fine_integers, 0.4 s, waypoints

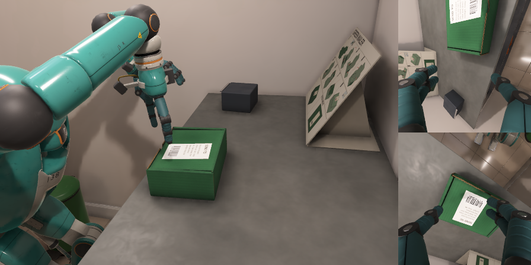R 503 -132 1006, 7 3 -100, -39 92 0, 81, tips 0 -50 145, 12 49 147, -12 49 147. L 475 70 1025, 62 -8 -78, -78 10 -62, 100, tips 0 59 146, 12 -58 146, -12 -58 147. Base. Camera 657 -793 1321, -10 89 -44, 100 7 -7
50310,-13245,100597,-6178,30092,196,8113,0,-4959,14546,1152,4868,14661,-1151,4861,14656,47512,6998,102462,-17274,19603,-6828,9955,0,5876,14553,1151,-5793,14649,-1152,-5785,14659,0,0,0

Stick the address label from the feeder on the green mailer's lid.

46319,-21767,102997,-4433,29757,1046,8081,0,-4970,14554,1152,4867,14669,-1151,4861,14656,47495,6949,102460,-17255,19581,-6837,10005,0,5899,14549,1152,-5827,14645,-1151,-5819,14654,0,3,2
